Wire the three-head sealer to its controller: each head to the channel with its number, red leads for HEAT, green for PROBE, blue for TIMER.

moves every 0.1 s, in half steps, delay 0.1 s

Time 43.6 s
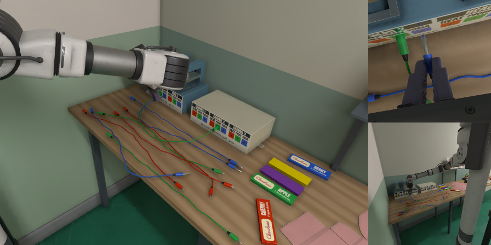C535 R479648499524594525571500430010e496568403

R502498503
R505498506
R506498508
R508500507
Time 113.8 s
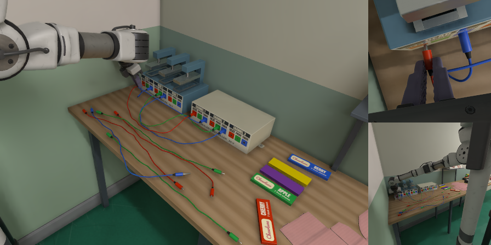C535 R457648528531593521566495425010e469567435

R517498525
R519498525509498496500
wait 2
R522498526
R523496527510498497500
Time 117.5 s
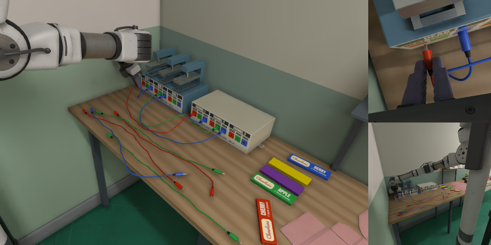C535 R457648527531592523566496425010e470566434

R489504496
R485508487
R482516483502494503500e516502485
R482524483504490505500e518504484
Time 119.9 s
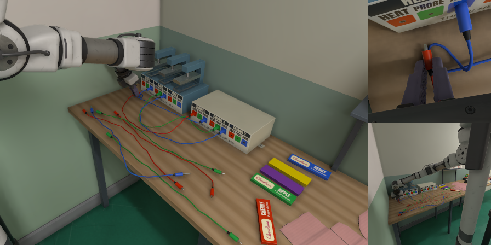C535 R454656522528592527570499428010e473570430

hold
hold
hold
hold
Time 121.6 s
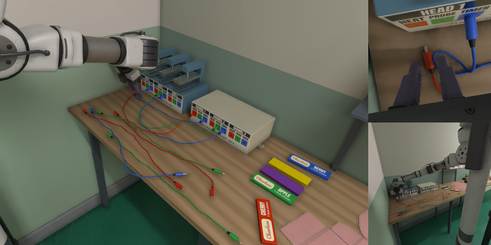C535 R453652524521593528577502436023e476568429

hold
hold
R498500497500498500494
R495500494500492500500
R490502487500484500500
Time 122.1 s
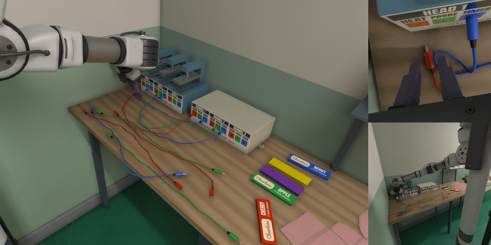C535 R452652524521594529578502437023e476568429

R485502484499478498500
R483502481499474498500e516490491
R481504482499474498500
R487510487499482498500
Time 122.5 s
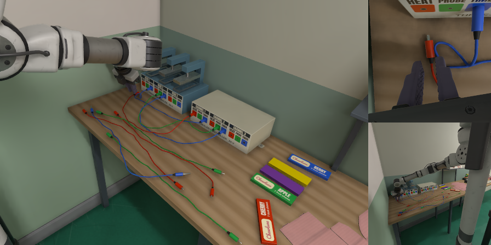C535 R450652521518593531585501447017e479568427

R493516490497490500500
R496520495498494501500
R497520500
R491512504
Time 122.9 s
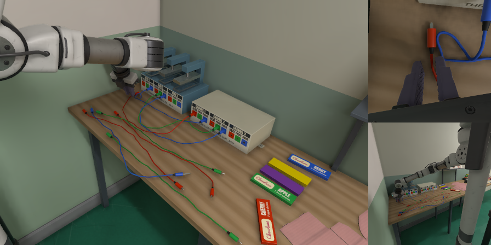C535 R448655518514594531591500458017e480568425

R484504509
R480500513
R474500515
R473498513
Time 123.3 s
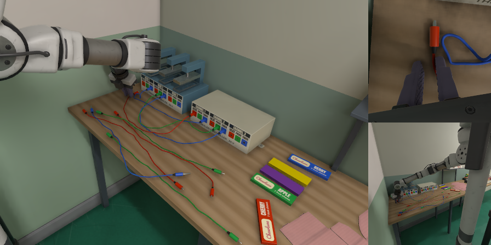C535 R445657520514594532591500458017e477570427

R480494510500500500506
R493482508e498486507
R508472507500502500500e505478504
R521468517502506499500
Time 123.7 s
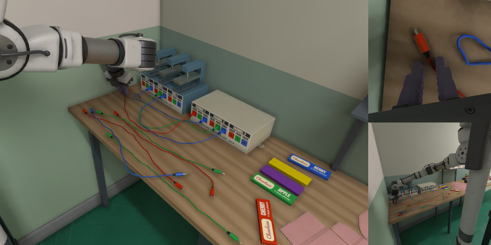C535 R441655522514594531591500459020e474569430

R525474526500508500500
R522482526500506500500
R516488518500504500500
R507492510
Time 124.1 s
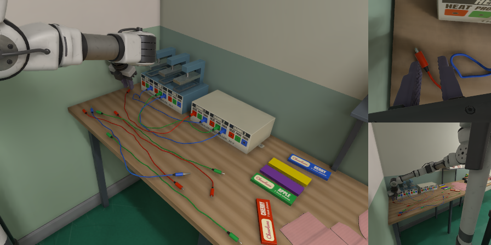C535 R445650526516594531589500455023e474567431

hold
R501500502
hold
hold
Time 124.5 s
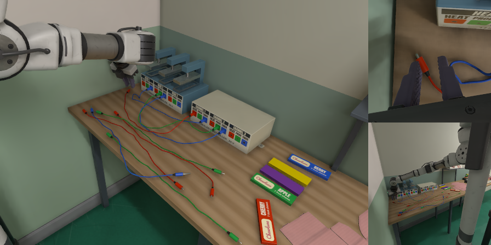C535 R446649528516594531589500454023e473566432

hold
hold
hold
hold
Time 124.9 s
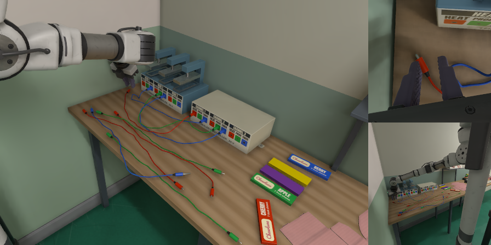C535 R446649528516594531589500454023e473566432

R499502498500496500500
R496504501500490500500
R492506503500482500500
R490506503500476500500
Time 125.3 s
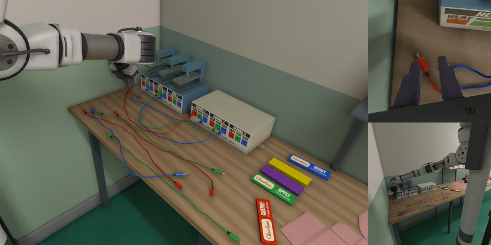C535 R446649528514594532591500458023e473567431

R490508503502472499500e504496499
R487510503502472499500
R490518503500480500500
R493526500500488500500
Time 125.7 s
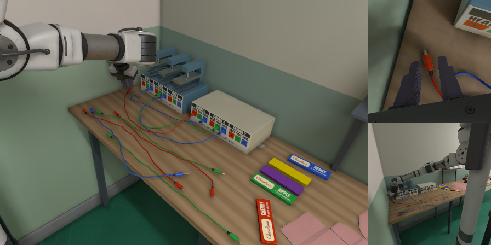C535 R443651529508593535597500477023e474566431

R497528500500494500500
R500524500
R500514500
hold
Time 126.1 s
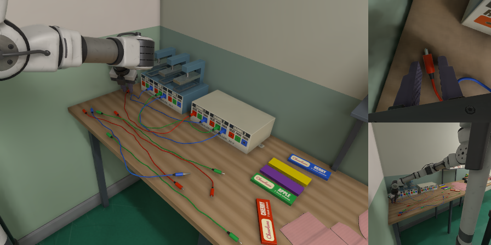C535 R443657529507594535598500481023e473570431

hold
R500498500500500500477
hold
hold
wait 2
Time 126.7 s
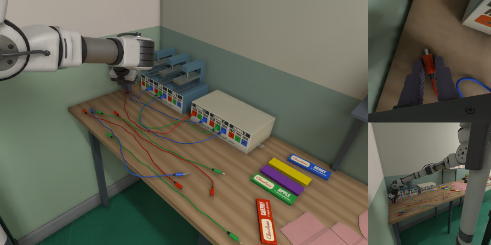C535 R443657529507594535598500481016e473570431

hold
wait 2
R500490500
R502478499
R504462499500504500500
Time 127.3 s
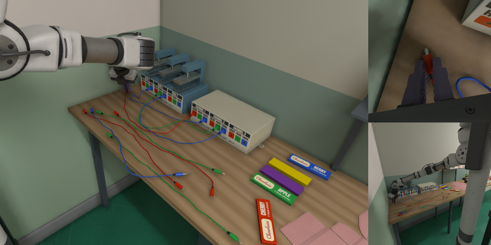C535 R443655529507594535598500481010e473570431

R504452499500510500500e511470501
R512454499500518500500
R518458497500526500500
R521466494500532500500
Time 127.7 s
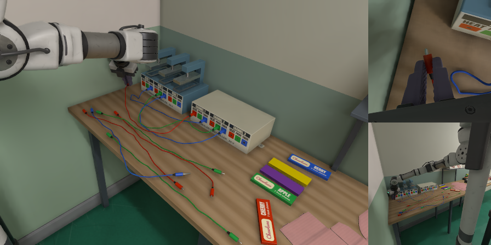C535 R445646529510593534596500471010e475565431

R522470496500534500500
R522482496498536501500
R522492496498536501500e493492508
R521502494500534500500
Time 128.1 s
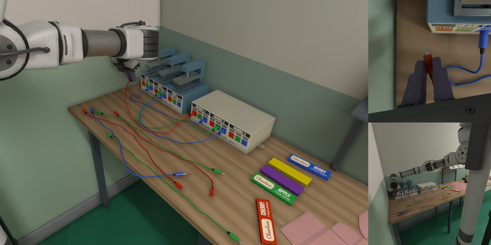C535 R449641528518594530585500447010e476562431

R521508494500530500500
R520520500500524500500
R518530507500516500500
R514530509
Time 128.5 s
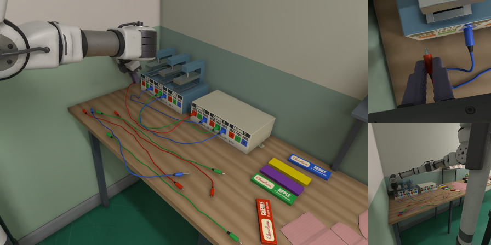C535 R453642527523594526574500432010e474563432

R509522508
R504512505
R501504502
hold
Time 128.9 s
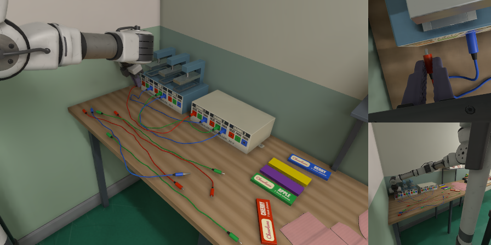C535 R455648529524594525571500430010e472566433

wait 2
R502498503
R505498506
R508500507
R508500507
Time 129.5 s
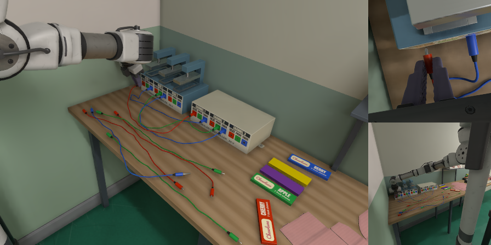C535 R456647529524594525572500430010e472566433

R508500507
R509500508502500499500
R510500510502500496500
R513500513
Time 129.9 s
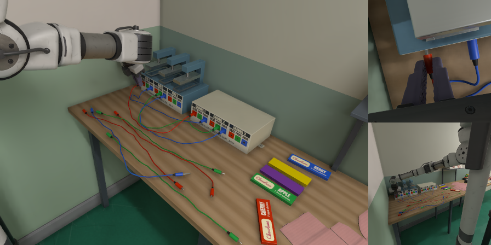C535 R457647530524594525572500430010e471566434

R518500517505500496500
R520500520508500497500e500494503
R519500518
R518500517506500495500
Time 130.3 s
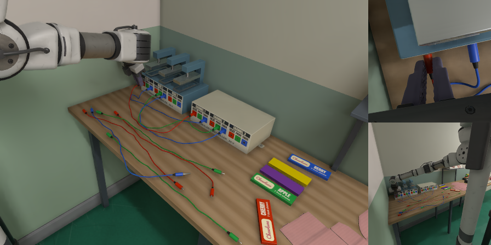C535 R458647531525594525571500430010e470566434

hold
R515500516
hold
hold
R508500507504500499500
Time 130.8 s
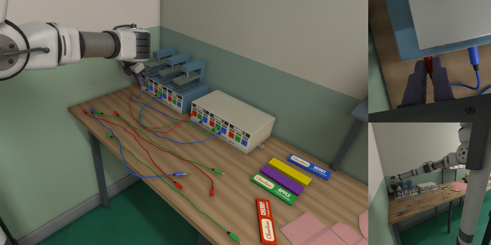C535 R458647531525594525571499430010e470566435

R499500498503500500500
R498500497
R499500498500500500500
hold
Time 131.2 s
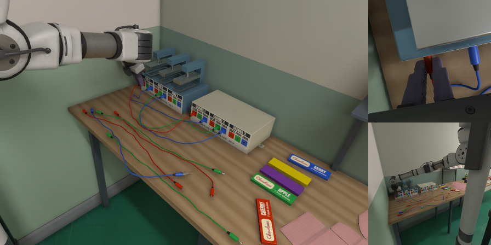C535 R458647531525593526571500430010e471566434

hold
R499500498500500500510
R498500497500500500507
hold
hold
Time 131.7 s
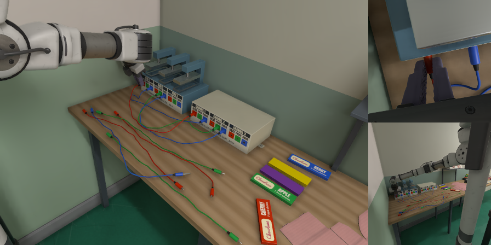C535 R458647531525593526571500430014e471566434

R500496500
R499488498
R495478494500498500506
R489466486500494500500
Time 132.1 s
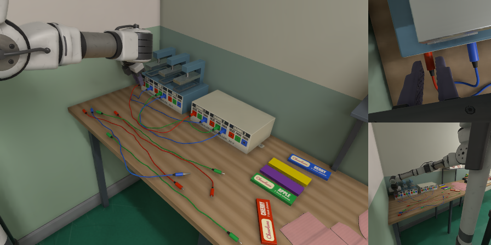C535 R457646530525593526572500430017e471565434

R481464479498488501500e524476489
R479476476498478501500e528480484
R478492471500468500500e533488474
R477498470500464500500
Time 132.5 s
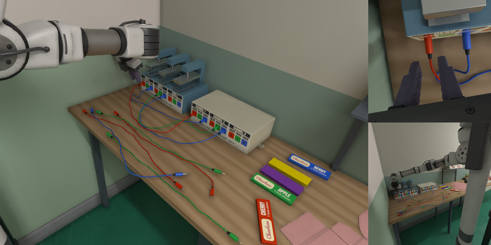C535 R454640527522594527578500437023e476561431

R477498470500464500500
R475500471500462500500
R477500470500462500500
R476500468500462500500e525490476
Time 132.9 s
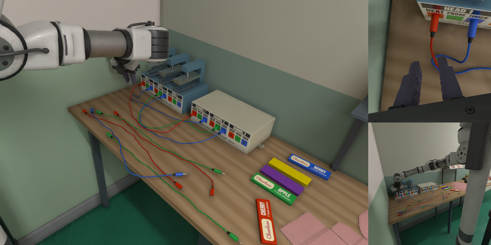C535 R449640520514593533592500461023e483560425

R476500468500462500500
R476500468498462501500
R476498468498462501500
R476500468499462498500
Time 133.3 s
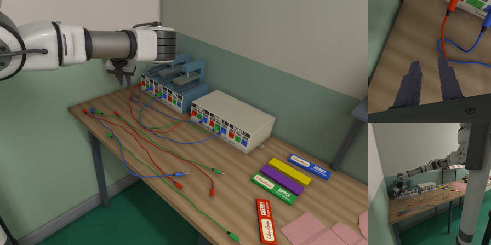C535 R443639512503594535600500492023e488559419

R476500468500462500500e515490483
R477500467500464500500
R476500468500462500500
R474502467500462500500
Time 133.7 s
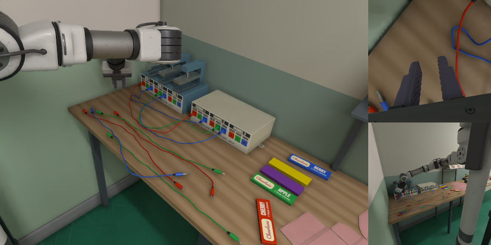C535 R438639505493594535598500520023e492557415

R476502465500462500500
R476504465500462500500e509494488
R477506467500462500500e505492494
R477508467499462498500
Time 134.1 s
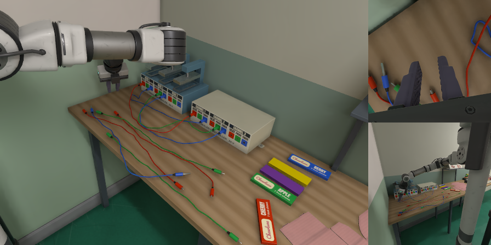C535 R433640498484593532588500547023e494557412

R476508465498462501500
R476510465498464501500
R476512465500464500500
R476514465500462500500e500500500
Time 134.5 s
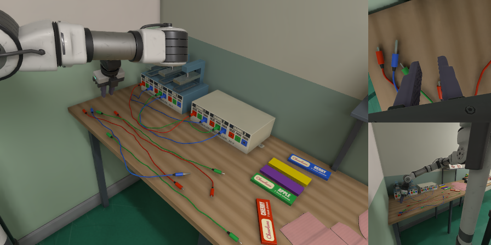C535 R427642491476594525572500569023e495557410

R476514465500462500500
R478512469500466500500
R482512471500470500500
R489508479499478498500
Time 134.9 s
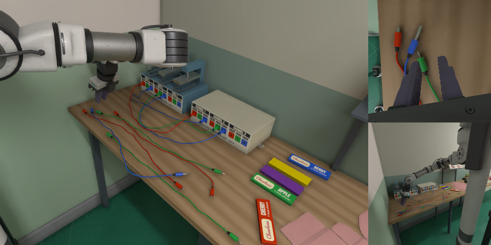C535 R423645483470594518551500586023e496557409

R493506488499486498500
R496502495500494500500
hold
R500500500
